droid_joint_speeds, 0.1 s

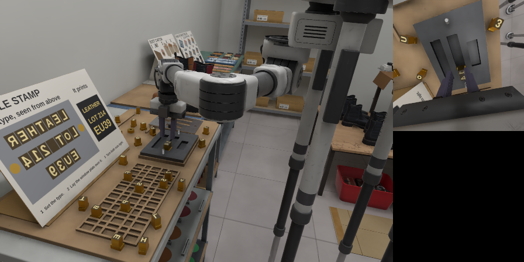R joints -77 92 93 134 91 86 34, 579 58 78, 0 0 -100, -100 4 0, 27. Torso joints 684. Base. Camera 268 891 502, 22 -88 -42, -96 -27 6

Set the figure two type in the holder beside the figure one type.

[0.60, 0.01, -0.05, -0.47, -0.07, 0.02, 1.09, 0.73, 0.000, 0.000, 0.000, 0.00]
